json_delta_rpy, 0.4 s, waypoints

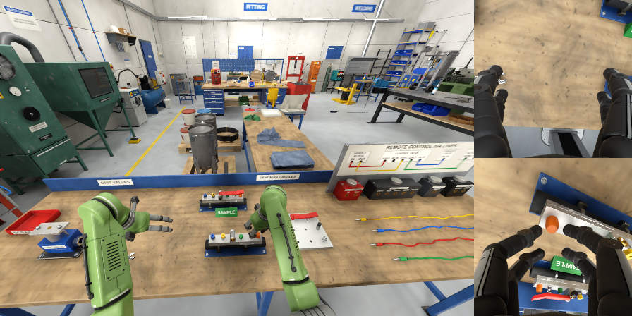R 528 -111 107, 23 12 -96, -42 91 1, 26, tips 18 -21 147, 18 21 146, -18 20 147, -18 -20 146. L 516 313 158, 38 -9 -92, 11 -98 14, 126, tips 18 74 147, 18 -74 147, -18 -74 147, -18 74 147. Base. Camera 122 -5 732, 84 -5 -54, -6 -100 0

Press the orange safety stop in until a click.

{"right": {"position": {"x": 2.0, "y": -0.1, "z": 6.0}, "rotation": {"roll": -4.1, "pitch": 7.4, "yaw": -0.4}, "grip": 0.21, "thumb": {"thumb_x": 0.0, "thumb_y": 0.3, "thumb_z": 0.0}, "index": {"index_x": 0.0, "index_y": 0.1, "index_z": -0.1}, "middle": {"middle_x": 0.0, "middle_y": -0.3, "middle_z": -0.1}, "ring": {"ring_x": 0.0, "ring_y": 0.6, "ring_z": 0.1}}, "left": {"position": {"x": 0.5, "y": -0.1, "z": 0.0}, "rotation": {"roll": 0.0, "pitch": -0.1, "yaw": -0.8}}, "base": {"forward": 0.2, "left": 0.2, "turn_left": 0.0}}
